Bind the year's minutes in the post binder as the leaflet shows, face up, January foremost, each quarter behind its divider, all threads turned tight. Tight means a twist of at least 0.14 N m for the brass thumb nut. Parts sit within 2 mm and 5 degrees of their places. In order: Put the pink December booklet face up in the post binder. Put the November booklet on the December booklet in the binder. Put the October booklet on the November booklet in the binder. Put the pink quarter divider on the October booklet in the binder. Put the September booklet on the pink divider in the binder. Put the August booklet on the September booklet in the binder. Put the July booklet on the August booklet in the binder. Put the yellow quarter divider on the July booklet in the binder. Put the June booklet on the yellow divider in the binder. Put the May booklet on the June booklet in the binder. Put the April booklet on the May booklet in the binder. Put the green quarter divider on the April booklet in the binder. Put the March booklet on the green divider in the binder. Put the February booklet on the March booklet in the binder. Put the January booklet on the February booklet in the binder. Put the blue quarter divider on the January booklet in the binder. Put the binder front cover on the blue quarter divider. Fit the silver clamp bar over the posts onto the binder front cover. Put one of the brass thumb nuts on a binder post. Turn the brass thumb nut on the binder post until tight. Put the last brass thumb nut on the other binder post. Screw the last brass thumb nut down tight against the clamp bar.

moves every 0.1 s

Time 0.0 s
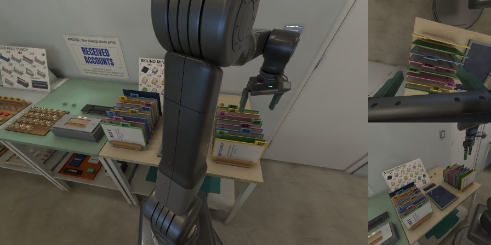C545 R568601367500600500401500487110e505513305 E493544

R499499499
B499499502
B497497509
B493495518
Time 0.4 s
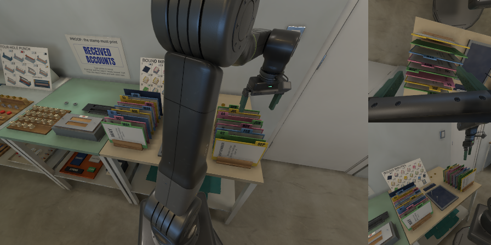C545 R568601367500600500401500487110e505513305 E493544

B489492527
B486489535
R500500499 B483486543
B480484551
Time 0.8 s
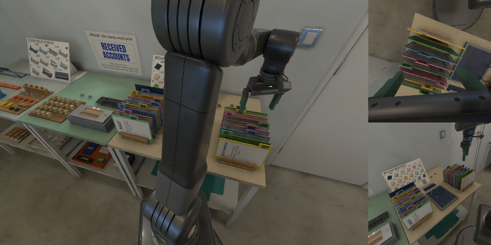C545 R568601367500600500401500487110e506513305 E493544

B477482558
B475480565
B473477570
B472475575
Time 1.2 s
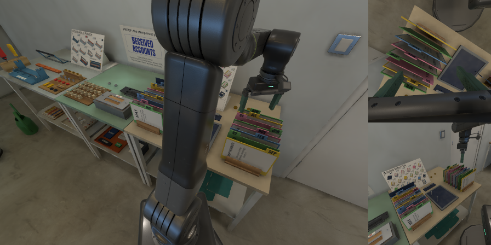C545 R568601367500600500401500487110e505513307 E493544

B471474579
B469474581
B468473583
B468473584
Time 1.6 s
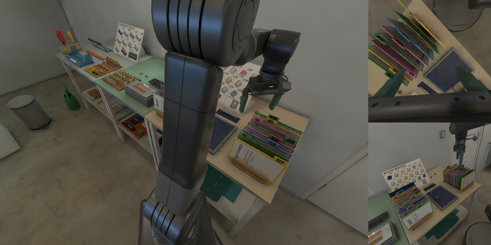C545 R568601367500600500401500487110e505513307 E493544

B469473584
B469473583
B470473581
B470475578
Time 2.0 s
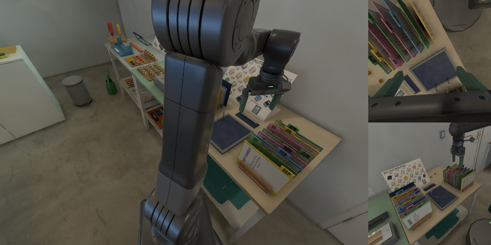C545 R568601367500600500401500487110e506513306 E493544

B472476574
B474478569
B476480563
B478482556
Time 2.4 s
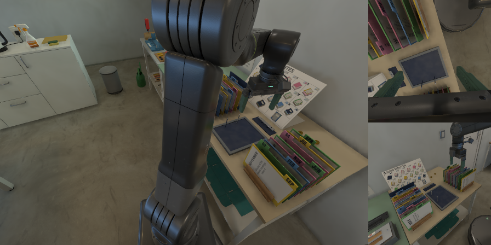C545 R568601367500600500401500487110e505513306 E493544

B481484549
B484487542
B487490534
B490493525
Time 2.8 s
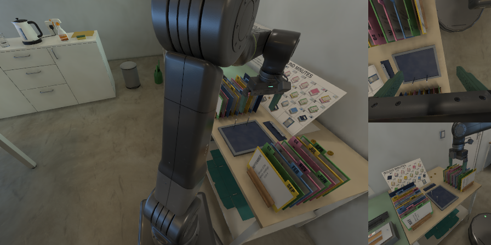C545 R568601367500600500401500487110e505513306 E493544

B494495516
hold
hold
hold
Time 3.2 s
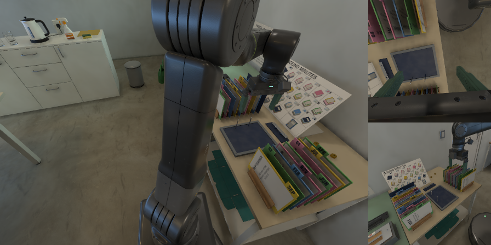C545 R568601367500600500401500487110e505513305 E493544

hold
hold
E493500
E471501
E439501
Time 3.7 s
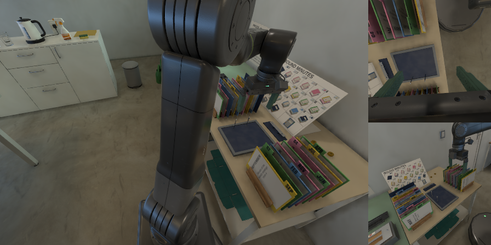C545 R563601369500600500401500484110e503513306 E491544

E407502
E389502
E390502
E411502
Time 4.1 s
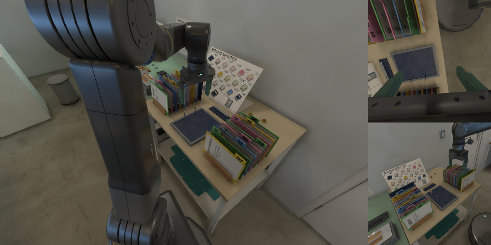C546 R501601383500600500416500445110e471513301 E467545

E444501
hold
hold
hold
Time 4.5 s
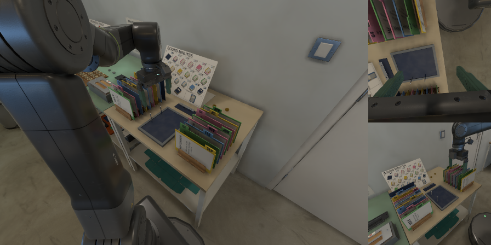C546 R471601381500600500428500430110e458513294 E456545

hold
hold
hold
R499499501503496500460
R499499506507490500460
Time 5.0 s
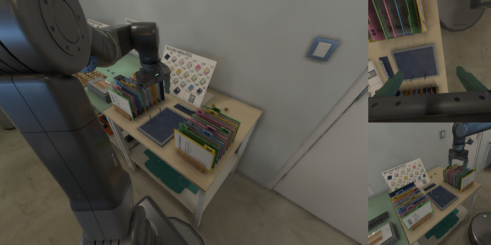C546 R471601381500600503431502427110e458513293 E456545

R497499516516483499460
R495499528525477497500
R493497539531475495460
R492496549533475492460
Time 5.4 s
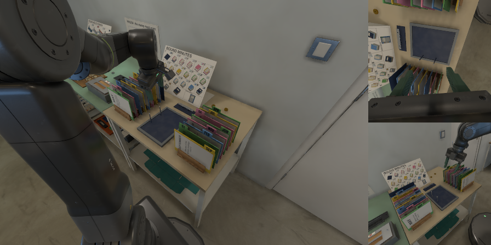C546 R469601395498593538459534415058e458512288 E456545

R490496556534476490460
R489495558533478488471
R490493558532484490500
R490493557532490494500
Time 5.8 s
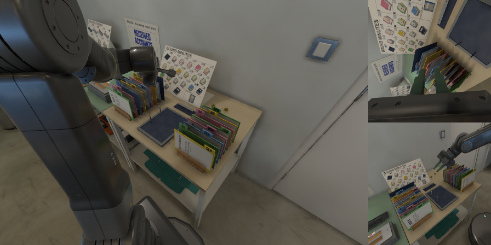C546 R464599419495567574488574433019e457513295 E456545

R489493556531495498500
R490494554530498500500
R491497548528497499500
R492501540524494494500
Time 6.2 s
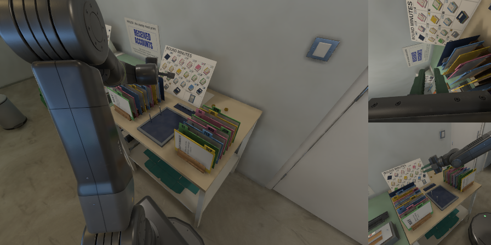C546 R461597441491532594494594467019e455519312 E456545

R492508529519485480500
R492513520516478466500
R493516512514473461500
R493516507513471462500
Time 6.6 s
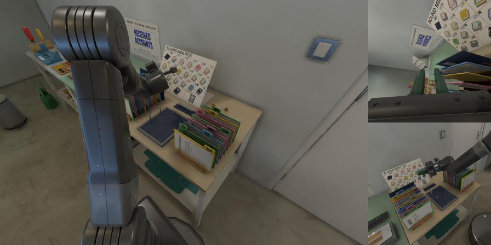C546 R458603449472520594544589494019e458527328 E456545

R493518502513470465500
R493520500513470467500
R495523498512469467500
R496526496512468467500
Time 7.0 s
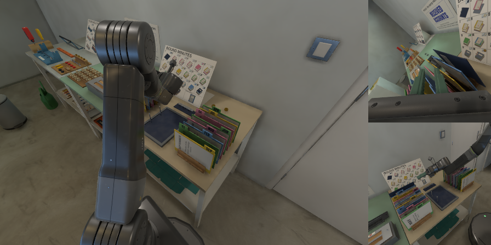C546 R455610450447524582573561530019e469535337 E456545

R497530494512466464500
R498533494512466462500
R499533494510472467500
R500531496508480475500
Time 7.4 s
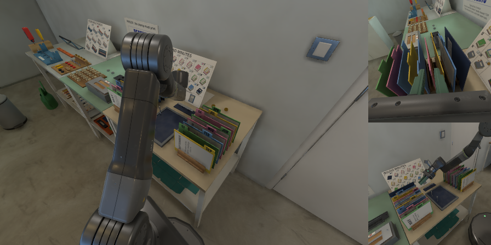C546 R454625448432546557568511573019e477543344 E456545

R501530497504489486500
R501529498
R500523499
R500514499
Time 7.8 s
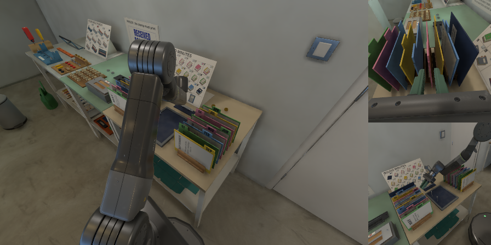C546 R454636448432550554564504577019e479548348 E456545

R500505499
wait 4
R500499498
hold
R500498498
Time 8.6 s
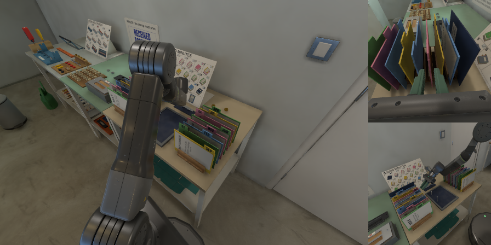C546 R454637448432550554564504577019e479549349 E456545

hold
hold
hold
R494504503
R488509507
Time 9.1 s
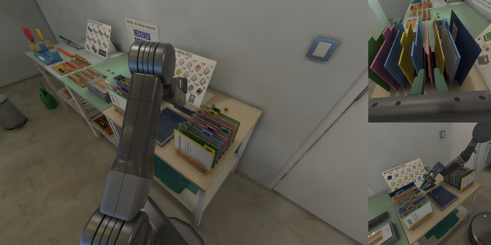C546 R452638449432550554564504577019e479549350 E456545

R482514512
R479515515501499500500
R481513513
R487508509500500500482
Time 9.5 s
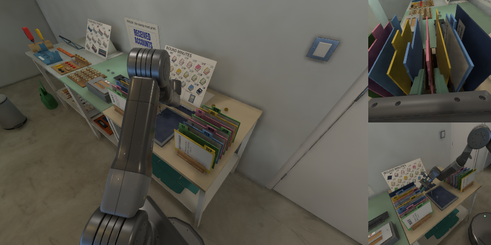C546 R445644454432550553563504578019e475555355 E456545

R494503504
hold
hold
hold
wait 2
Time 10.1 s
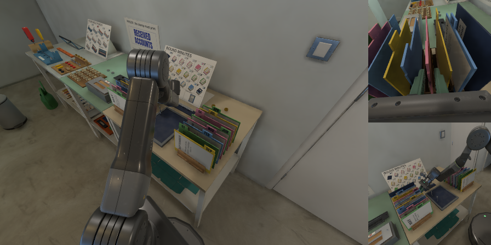C546 R444645455432550553563504577019e474556356 E456545

hold
hold
hold
R500498498
R500494498
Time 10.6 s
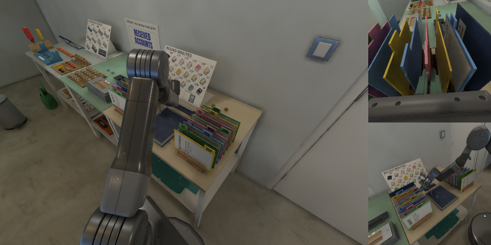C546 R444645455432550553563504577004e474556356 E456545

R500485499
R500467499
R501450500
R501439500
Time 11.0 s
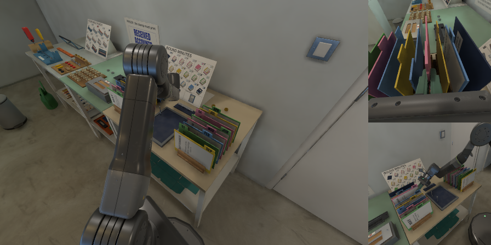C546 R444636455432551553563504577004e474550351 E456545

R502435500
R502434500
R503436499501500501500
R505447495501501502500
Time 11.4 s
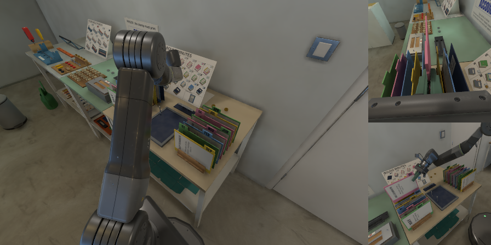C546 R445606456432550553563504577004e474540342 E456545

R508462489500503504500
R510481481500507509500
R512495472499511514500
R513505462498516520500
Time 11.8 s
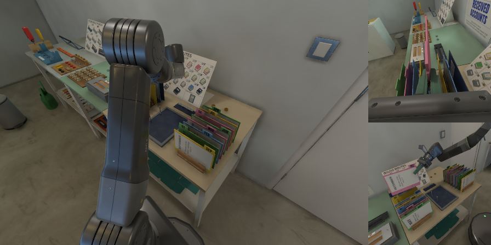C546 R449596449432542560570513571004e474533333 E456545

R513508455498520524500
R511510451497523528500
R509510451497525530500
R507509452496526531500
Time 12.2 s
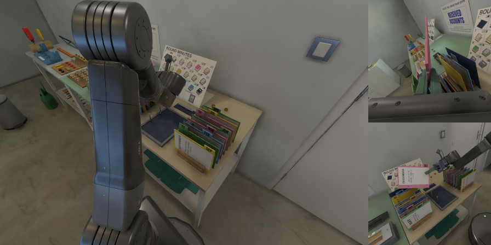C546 R454600430443519580577545545004e469524322 E456545

R506507453496526531500
R505506455497526531500
R504508457497526531500
R504516459497526531500
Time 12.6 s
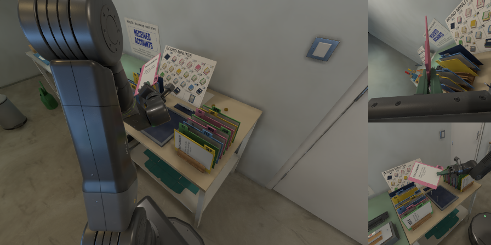C546 R457603411472504596560579514004e458520314 E456545

R506524462497525530500
R508533467497523528500
R511539471498520525500
R513543477499516520500
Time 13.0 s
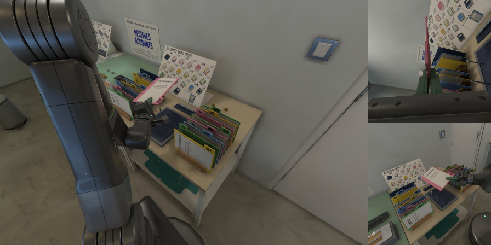C546 R462616396505503600524597496004e447524321 E456545

R514545482499512514500
R511546488499507508500
R508546491500503504500
R506541495
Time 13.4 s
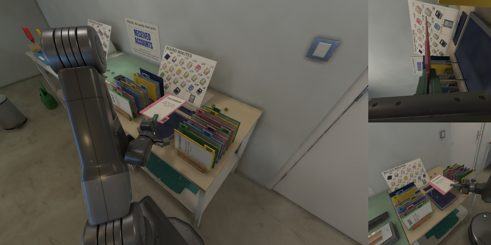C546 R467636390516506598510599492004e439541342 E456545

R503533497
R501521498
R500510499
R500503499
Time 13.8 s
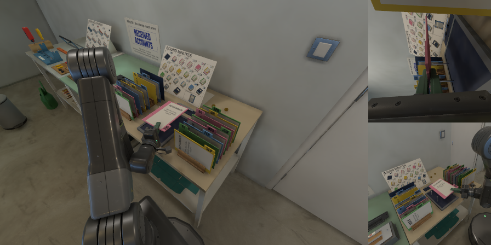C546 R468646389516506598509599492004e437554353 E456545

hold
hold
hold
R498498501
R496499503
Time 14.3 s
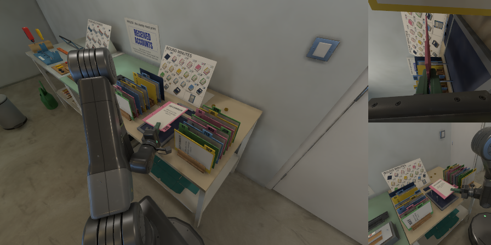C546 R467646390516506598509599492004e437554353 E456545

R492499505
R490499507
R490499508
R491500507
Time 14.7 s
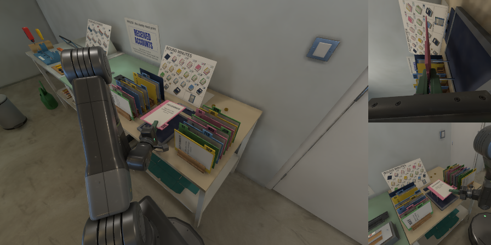C546 R464646393516506598509599492004e434553352 E456545

R494501504
R498502501
R500503500
R500504499
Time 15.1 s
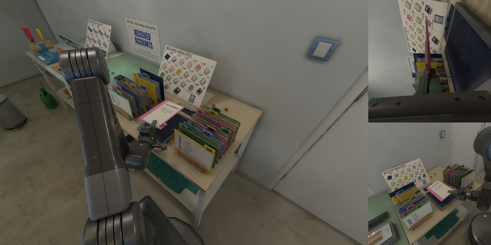C546 R462648394516506598509599492004e432554352 E456545

R500504499
R500504499
R500502499
R500501499
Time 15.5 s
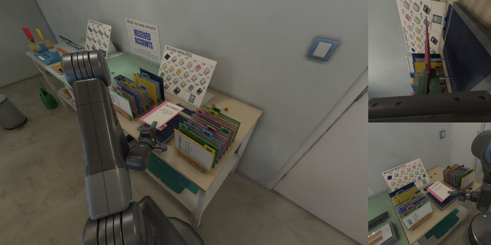C546 R462650394516506598509599492004e432556354 E456545

hold
hold
hold
R500502498
R500507498
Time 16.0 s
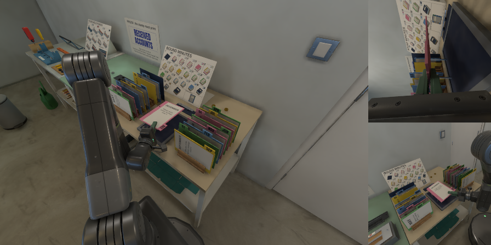C546 R462650394516506598509599492004e432557354 E456545

R500512499
R500514499
R500512499
R500509499500500500540
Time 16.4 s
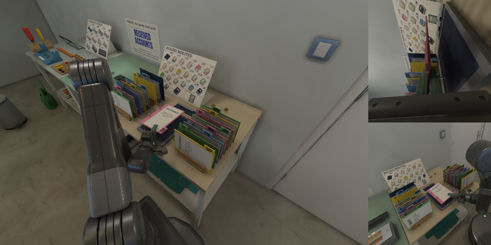C546 R462656394516506598509599492004e430564358 E456545

R500504499500500500540
R500501499500500500540
R500499499501500500540
R500499499501500500535
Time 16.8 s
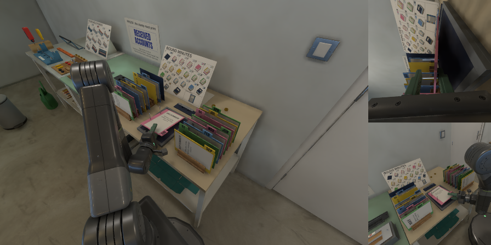C546 R462657394516506598509599492042e430566359 E456545

hold
R501499498
R501498494
R502498489
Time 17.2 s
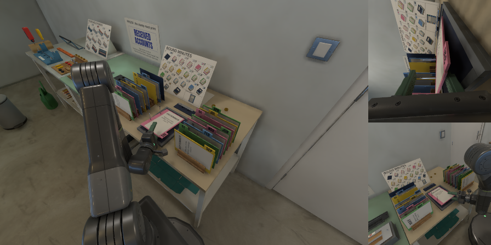C546 R462657394516506598509599492056e430566359 E456545

R504498480
R507498471
R507497467
R507494468
